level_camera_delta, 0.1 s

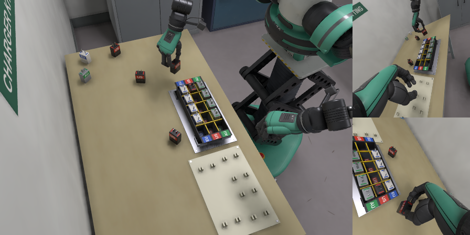R -7 819 887, 13 98 16, -63 21 -75, 24, tips 15 27 124, 23 65 125, 7 66 125, -10 42 57, -22 41 51. L 285 746 484, -4 100 2, 88 5 -47, 13, tips 15 -33 124, 24 -61 126, 6 -61 125, -10 -41 66, -22 -39 60. Base. Camera 1751, 0 80 59, 100 0 0

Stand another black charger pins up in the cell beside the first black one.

R519487473499481500485t501512497i500495499m500496499r500500500l500501499 L500500500500500500501m500500500r500500500l500500500
